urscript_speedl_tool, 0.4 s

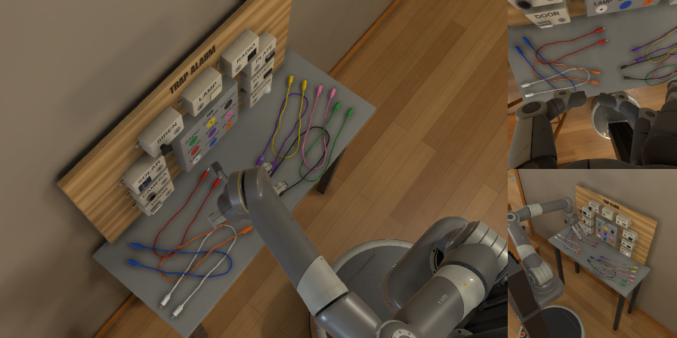R -12 1252 420, -12 97 21, 79 -4 61, 18, tips 0 -22 158, 30 125 157, 0 20 160, -30 125 157. Base. Camera 1490, 2 92 38, 100 -3 0

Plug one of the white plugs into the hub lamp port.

speedl(in_tool([-0.021, -0.004, 0.083, 0.00, 0.00, 0.00]), a=5)
rq_move(225)
set_thumb([0.000, 0.000, 0.000])
set_index([0.000, 0.000, 0.000])
set_middle([0.000, 0.000, 0.000])
set_ring([0.000, 0.000, 0.000])
set_base([0.000, 0.000, 0.000])
